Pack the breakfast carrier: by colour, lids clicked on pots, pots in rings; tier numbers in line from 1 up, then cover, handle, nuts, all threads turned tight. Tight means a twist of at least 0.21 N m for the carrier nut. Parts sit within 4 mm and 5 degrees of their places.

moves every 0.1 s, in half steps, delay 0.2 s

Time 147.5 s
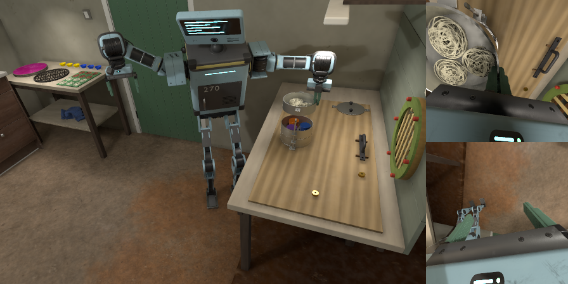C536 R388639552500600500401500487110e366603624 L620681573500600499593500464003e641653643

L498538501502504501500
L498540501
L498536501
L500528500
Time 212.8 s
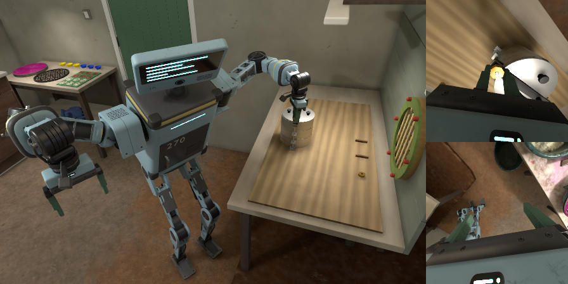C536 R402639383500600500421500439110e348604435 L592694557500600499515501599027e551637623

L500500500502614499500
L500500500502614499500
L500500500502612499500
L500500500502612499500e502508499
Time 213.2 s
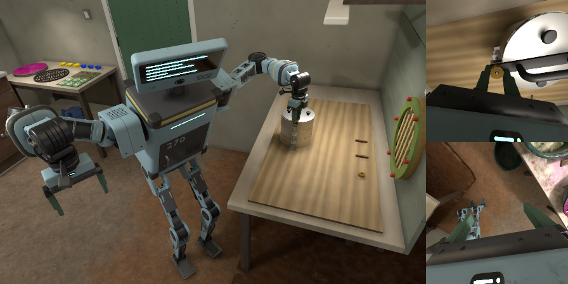C536 R402638383500600500421500439110e348603435 L592694557500600499584500554027e551638623

L500500500502612499500
L499500498502612499500
L499500498502612499500
L500500500500612500500
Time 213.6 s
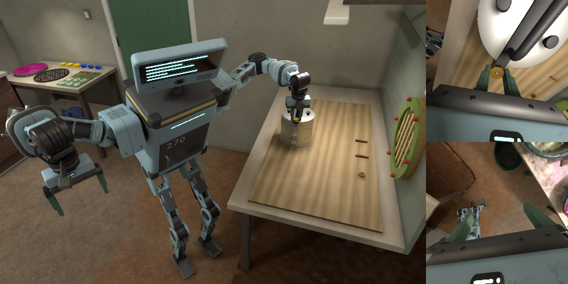C536 R402638383500600500421500439110e348603435 L592694557500600500596500473027e551639623

L500500500501612502500e502510499
L500500500502612501500
L500500500502612499500
L500500500502612499500
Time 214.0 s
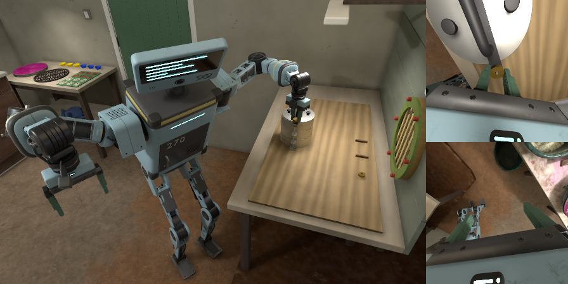C536 R402639383500600500421500439110e348603435 L592694557500600499544499410027e551640623

L500500500502612501500e502506499
L500500500502614501500
L500500500502612499500
L500500500502588499500
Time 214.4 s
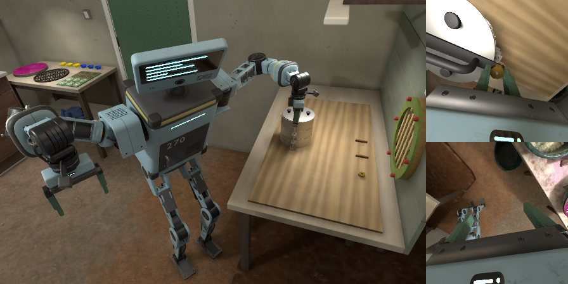C536 R402639383500600500421500439110e348604435 L592694557500600499462499408027e551641623

L500500500502542499500
hold
hold
L500500500500500500513
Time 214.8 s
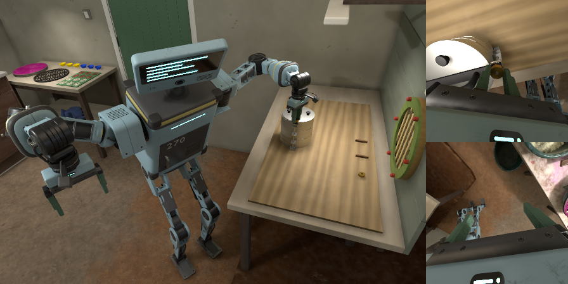C536 R402638383500600500421500439110e348604435 L592694557500600499422500437027e551640623

hold
hold
hold
L500498500
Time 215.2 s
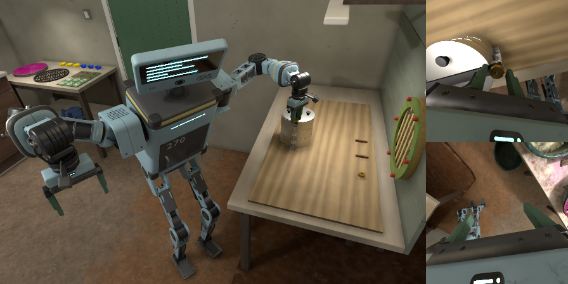C536 R402638383500600500421500439110e348604435 L592694557500600499422499437040e551640623

L500488500
L499476498
L507470494499498498500
L515472486499496498500
L532492471497492495500
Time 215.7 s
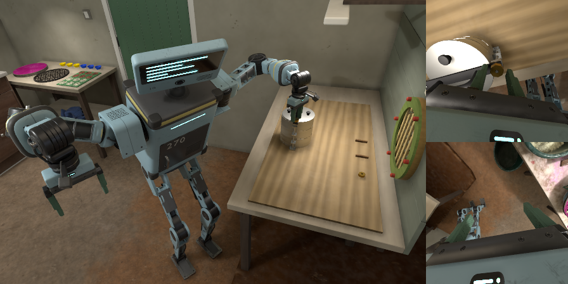C536 R402638383500600500421500439110e348604435 L592691557500600499422500437040e552640623

L549516456492486492506
L563534442489480490500
L574542433489476488500
L577546430491476488500
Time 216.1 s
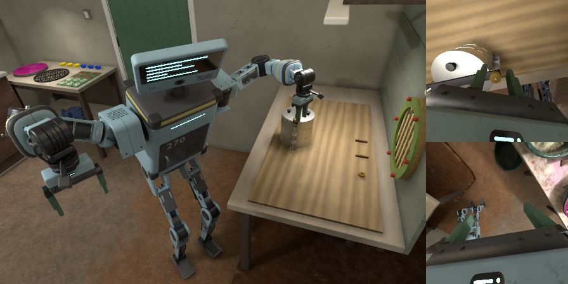C536 R402638383500600500421500439110e348604435 L600691549505600495428500431046e559643616

L579546430490476486500
L579546430490476486500
L579544430490476484500
L577546430490476484500e536532433
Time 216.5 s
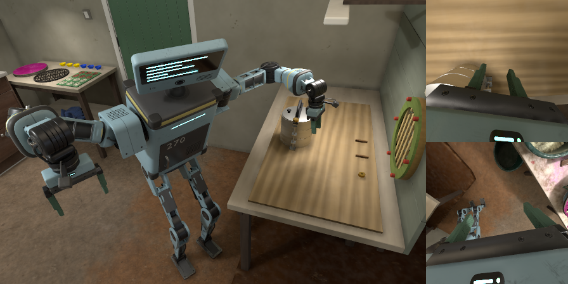C536 R402638383500600500421500439110e348604435 L617701534515598490441500419046e569650604

L579544430492476484500e531530430
L579544432492476484500e531530422
L579546432494476483500e526534417
L577544432494476483500e522532411
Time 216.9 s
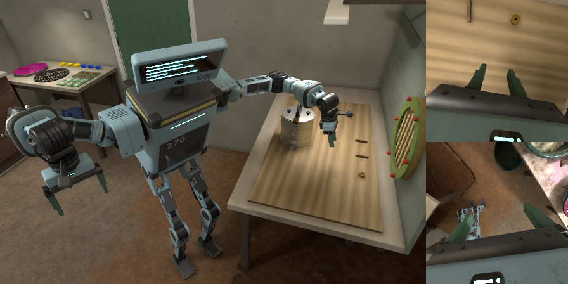C536 R402638383500600500421500439110e348603435 L634710519527595487457500410046e576657588

L578542434495476483500
L573540440496478485500
L563536446496480486500
L546526461497486488500
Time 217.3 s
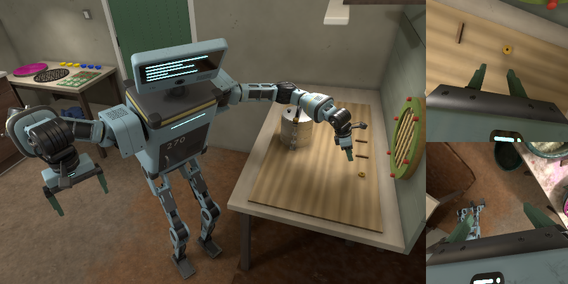C536 R402639383500600500421500439110e348603435 L651720504540591489474500404046e580664567

L529514476498492492500
L514504490499496496500
hold
hold
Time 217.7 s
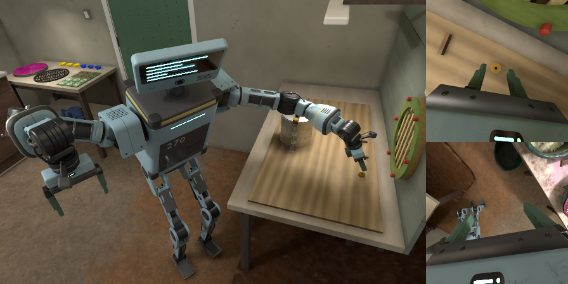C536 R402638383500600500421500439110e348603435 L659725497546588492483500402046e580667556

hold
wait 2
Le504486499
Le506476498
Le504476499
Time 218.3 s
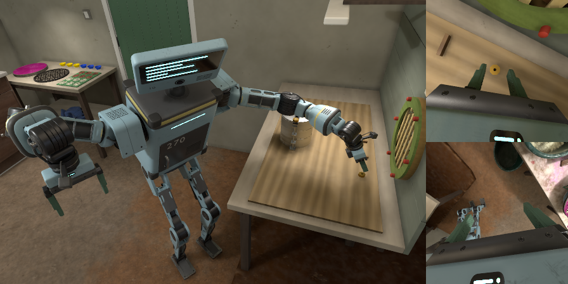C536 R402638383500600500421500439110e348603435 L659725497546588492483500402046e580666556

Le503478497
Le503478497
Le503480497
L499500498e503480495
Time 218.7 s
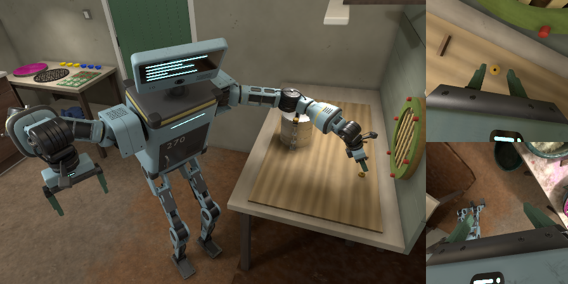C536 R402639383500600500421500439110e348603435 L659725497547588492483500401046e581661555

Le502478493
Le500478494
Le500478494
hold
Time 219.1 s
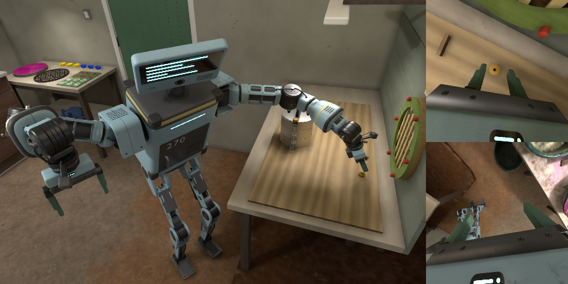C536 R402638383500600500421500439110e348603435 L659725497546588492483500401046e581656554

Le501490496
hold
hold
L500500500500498500500
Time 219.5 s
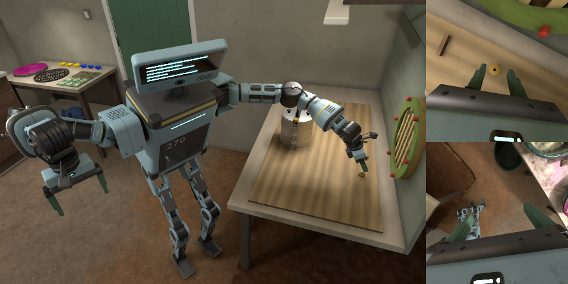C536 R402639383500600500421500439110e348604435 L659725497546588492483500401046e581653553

L502508499500494500500
L502518501500486500500
L504530501500476500500
L504542501500470500500
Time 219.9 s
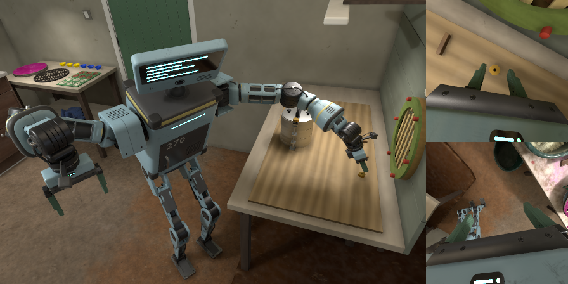C536 R402638383500600500421500439110e348604435 L660727497547588494488500401046e581654551

L504546499500480500500
L502544499
L501532502
L501520502500500500460
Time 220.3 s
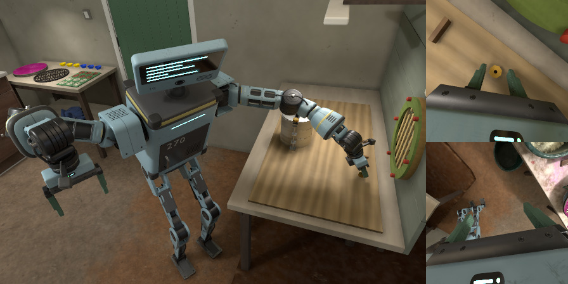C536 R402639383500600500421500439110e348604435 L660736497547588501502500400046e579661544

L500508500500500500460
L499504498500500500460
L500502500502500499471
L500500500
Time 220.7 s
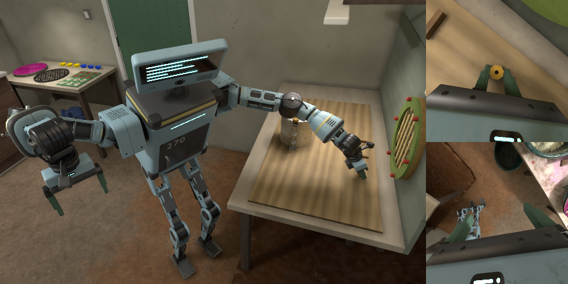C536 R402638383500600500421500439110e348604435 L660739497547588501503499400027e579662543

L500488500
L499474502
L496460509496496501500
L491452521493486504500
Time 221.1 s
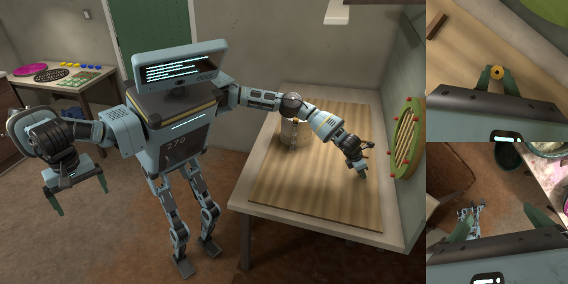C536 R402639383500600500421500439110e348604435 L660736497547588502502500400027e579661544

L485454545487464512500
L476460566479442522500
L468462583474430525500
L464462590470424528500
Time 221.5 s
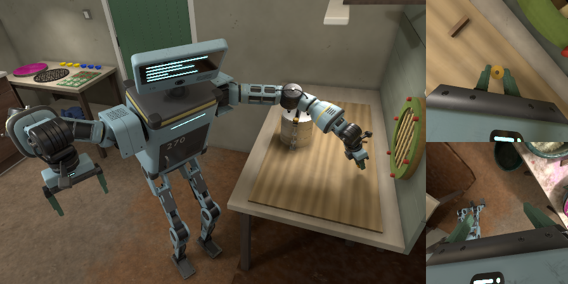C536 R402639383500600500421500439110e348604435 L657727506539592503528492404027e581654555

L462460593468420529500
L463460588470422528500
L469462578474428525500
L474464569475434523500
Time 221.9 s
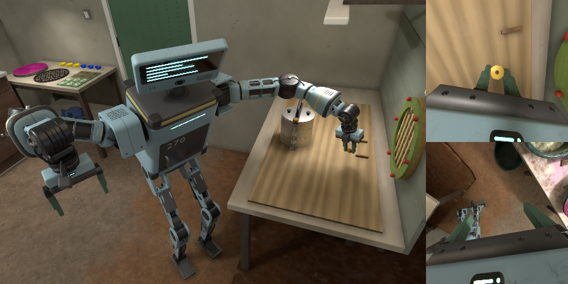C536 R402638383500600500421500439110e348604435 L649718526518598498578485439027e580650575

L476464568473432522500
L477458572469426523500
L478454576465422524500
L478454576465420524500
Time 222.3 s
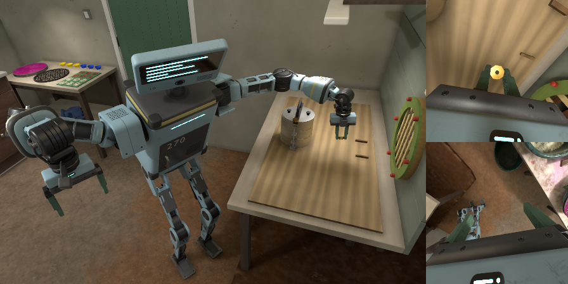C536 R402639383500600500421500439110e348604435 L644709541506598483599493491027e575649591

L478452576467420523500
L480454573469422523500
Re500498500 L481460563472432520500e451516566
L483468552475444517500
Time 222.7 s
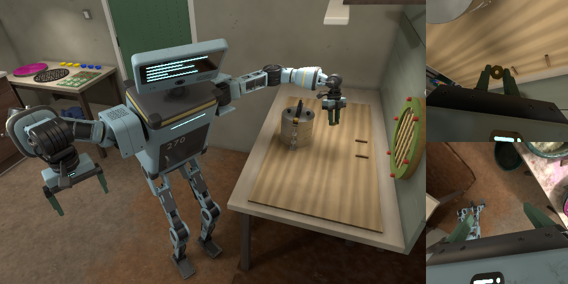C536 R402638383500600500421500439110e348604435 L640699558506592461586515548027e565650610

L487478537482452517500
L489486530486454518500
L488482532485442522500
L485478539483430529500e463512534
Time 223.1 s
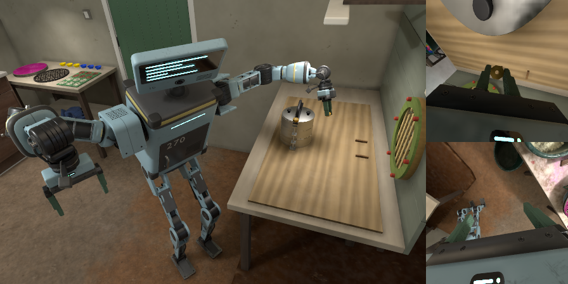C536 R402639383500600500421500439110e348603435 L637693567512586451558534574027e557653619

L482476544479422532500e459514533
L481476544478420535500e455514534
L481478546478420535500
L481480546478420535500
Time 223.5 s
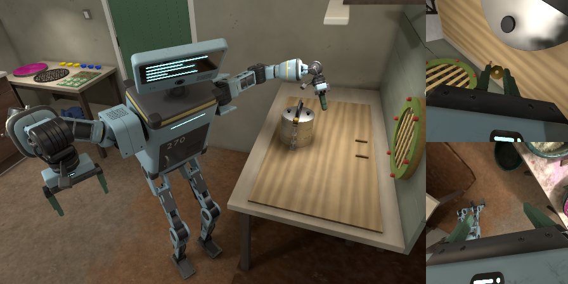C536 R402638383500600500421500439110e348603435 L633688576522583448501553585027e548656626

L479480547478418535500
L477478547478418535500e455500526
L477480547480418534500e455496524
L477482547480418534500e456492522
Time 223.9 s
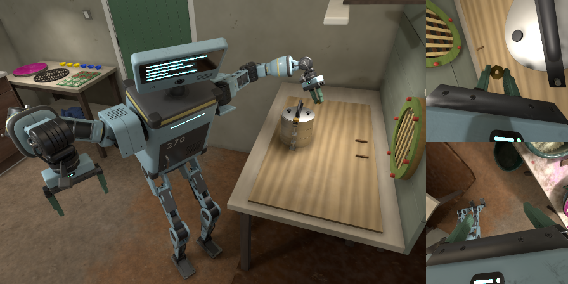C536 R402639383500600500421500439110e348603435 L628684587532581451441558556027e538656633

L474486544478418533500e459490519
L471494539478418535500e461488516
L465498534477422539500
L461504531476426543500
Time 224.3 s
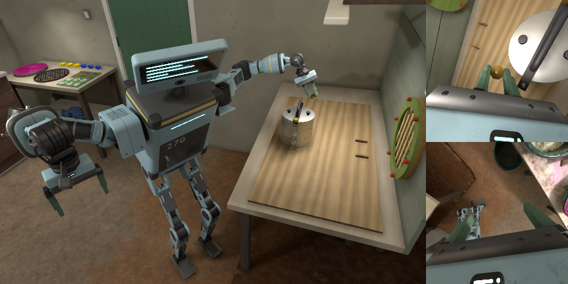C536 R402639383500600500421500439110e348604434 L623681596539583460410543500027e528654637

L461510525476432543500
L463512518477440539500e481490507
L472512511483458529500
L483508506490474517500
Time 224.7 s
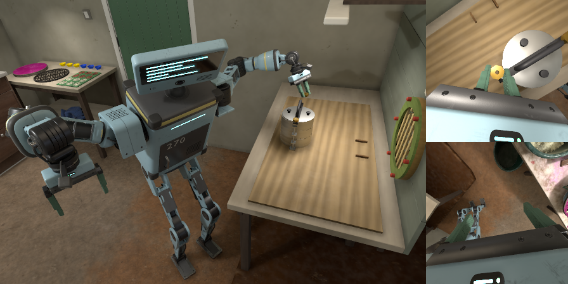C536 R402638383500600500421500439110e348603435 L614683602532587463415510448027e523649639

L492504502496488509500
L498500499499496502500
hold
hold
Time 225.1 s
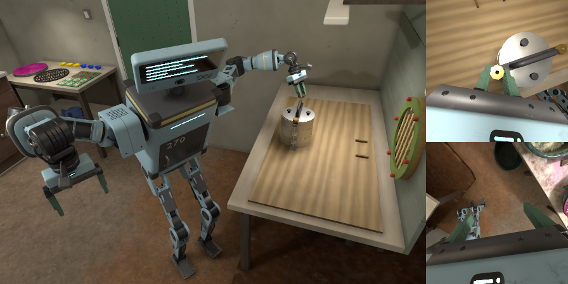C536 R402639383500600500421500439110e348603435 L612684603529588463421500438027e522649640

hold
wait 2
L499512498
L499524496
L499528498
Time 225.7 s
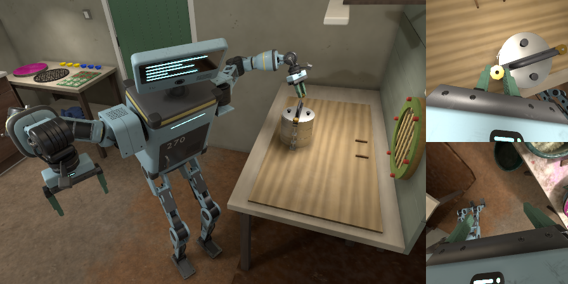C536 R402638383500600500421500439110e348603435 L612685602529588463421500438027e521649640

L500528500
L500524500
L500520500e500512500
L498526501
